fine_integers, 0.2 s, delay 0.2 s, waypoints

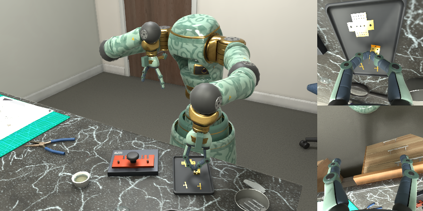R 356 37 79, 0 0 -100, 0 100 0, 83, tips 0 -50 96, 0 49 97. L 561 383 21, 14 -4 -99, -57 82 -11, 0, tips 0 3 95, 0 -3 96. Camera 999 718 457, -63 -64 -45, -70 71 -3
35563,3750,7899,-8,-31401,38,8320,0,-4951,9645,0,4899,9687,56148,38318,2062,-9109,28723,-1164,0,0,304,9545,0,-305,9619

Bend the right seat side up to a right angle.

35548,3773,7943,-7,-31410,21,8320,0,-4950,9645,0,4898,9687,56164,38305,2068,-9129,28716,-1155,0,0,661,9566,0,-644,9649
